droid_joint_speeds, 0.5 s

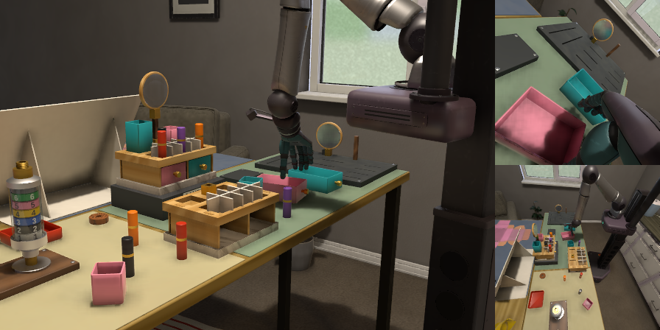R joints -19 59 -1 113 96 -36 -14, 453 12 65, 0 0 -100, 41 -91 0, 96, tips 15 -12 123, 21 106 124, 4 106 125, -12 107 121, -28 103 103. Torso joints 842. Base. Camera -599 1088 452, 73 -64 -24, -65 -76 1

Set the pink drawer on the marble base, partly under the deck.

[-0.01, 0.03, -0.01, -0.01, -0.03, 0.01, 0.05, 0.00, 0.000, 0.000, 0.000, 0.000, 0.000, 0.000, 0.000, 0.000, 0.000, 0.000, 0.000, 0.000, 0.000, 0.000, 0.000, 0.000, 0.000, 0.000, 0.000]
